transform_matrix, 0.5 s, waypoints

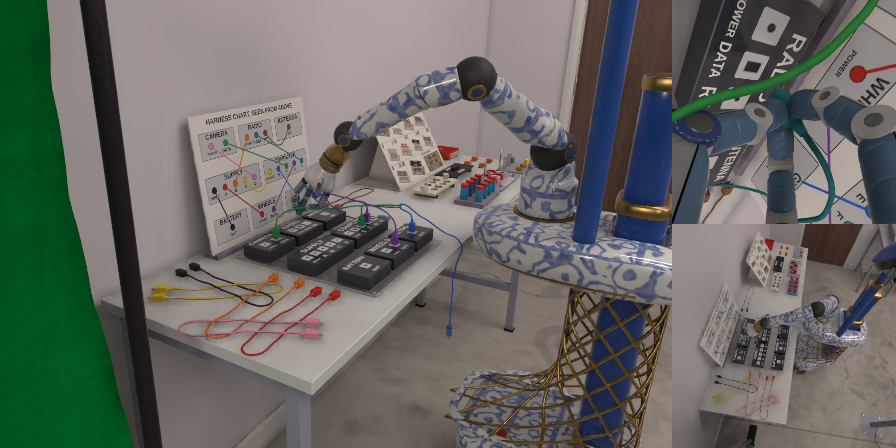R 633 301 902, 57 0 -82, 82 -3 57, 6, tips 0 -6 144, 12 5 146, -13 5 146. Base. Camera -192 1474 1375, 49 -80 -34, -85 -52 0
matrix: 0.022 0.819 0.574 0.633 1.000 -0.030 0.004 0.301 0.021 0.574 -0.819 0.902; gripper: 0.006; thumb: 0.000 -0.006 0.144; index: 0.012 0.005 0.146; middle: -0.013 0.005 0.146
base: 0.000 0.000 0.000

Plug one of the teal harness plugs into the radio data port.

matrix: 0.025 0.816 0.577 0.633 1.000 -0.030 -0.001 0.301 0.017 0.577 -0.817 0.885; gripper: 0.003; thumb: 0.000 0.005 0.138; index: -0.011 -0.006 0.131; middle: 0.009 -0.005 0.132
